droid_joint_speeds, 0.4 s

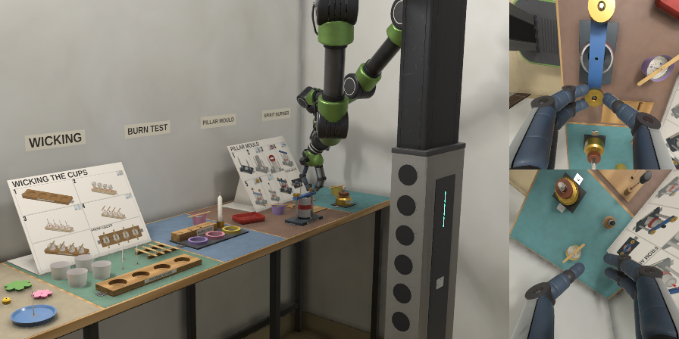R joints 15 41 45 -36 -103 -67, 629 -430 1031, 0 0 -100, 65 76 0, 27, tips 0 -23 146, 12 22 146, -12 22 147. L joints -50 12 73 -34 -64 -117, 437 -123 924, -2 1 -100, 100 5 -2, 18, tips 0 20 146, 12 -15 146, -12 -14 146. Torso joints 836. Base. Camera -985 1656 1426, 69 -70 -19, -72 -70 0

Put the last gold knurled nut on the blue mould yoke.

[0.00, 0.00, 0.00, 0.00, 0.00, 0.00, 0.78, 0.000, 0.000, 0.000, 0.000, 0.000, 0.000, 0.000, 0.000, 0.000, 0.14, -0.08, 0.11, 0.77, 0.37, -1.34, 0.98, 0.000, 0.000, 0.000, 0.000, 0.000, 0.000, 0.000, 0.000, 0.000, 0.000, 0.000, 0.000, 0.000]
